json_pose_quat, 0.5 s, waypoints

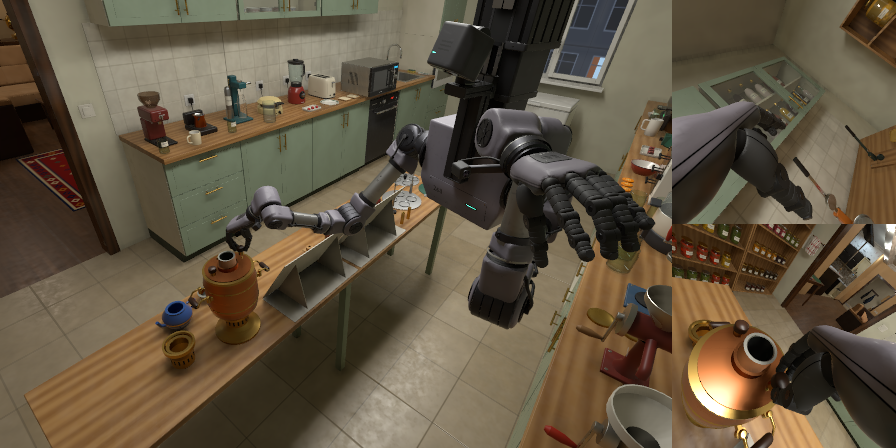R 594 -436 352, 0 -2 -100, 71 -70 1, 18, tips 15 29 124, 22 63 125, 5 61 126, -12 43 56, -28 40 51. L 511 433 867, 27 67 -69, -50 -51 -69, 96, tips 15 12 123, 26 -105 124, 5 -106 125, -16 -106 122, -40 -102 103. Base. Camera 923 541 1117, -50 -67 -55, -81 58 4
{"right": {"position": [0.594, -0.436, 0.352], "rotation": [0.011, 0.923, 0.384, -0.006], "gripper": 0.018, "thumb": [0.015, 0.029, 0.124], "index": [0.022, 0.063, 0.125], "middle": [0.005, 0.061, 0.126], "ring": [-0.012, 0.043, 0.056], "little": [-0.028, 0.040, 0.051]}, "left": {"position": [0.511, 0.433, 0.867], "rotation": [0.392, -0.870, 0.299, -0.022], "gripper": 0.096, "thumb": [0.015, 0.012, 0.123], "index": [0.026, -0.105, 0.124], "middle": [0.005, -0.106, 0.125], "ring": [-0.016, -0.106, 0.122], "little": [-0.040, -0.102, 0.103]}, "base": [0.000, 0.000, 0.000]}

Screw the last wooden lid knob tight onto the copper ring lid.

{"right": {"position": [0.593, -0.436, 0.342], "rotation": [0.012, 0.923, 0.384, -0.008], "gripper": 0.004, "thumb": [0.016, 0.043, 0.120], "index": [0.021, 0.057, 0.123], "middle": [0.005, 0.054, 0.122], "little": [-0.027, 0.039, 0.051]}, "left": {"position": [0.511, 0.433, 0.866]}}
